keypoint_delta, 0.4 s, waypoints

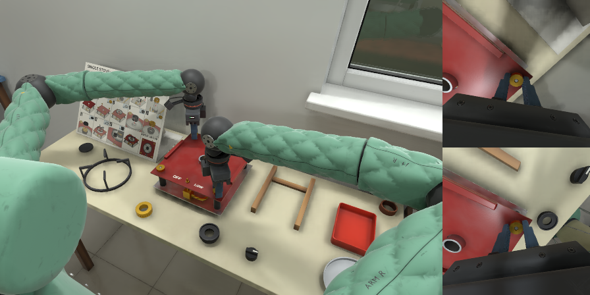R -1 631 578, 0 100 0, 23 0 -97, 27. L -90 632 862, 0 100 0, -2 0 100, 26. Base. Camera 731, 1 63 78, 100 -2 0

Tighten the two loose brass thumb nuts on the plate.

R500500500498501510503501489 L499500501501500514501500484 B500500500
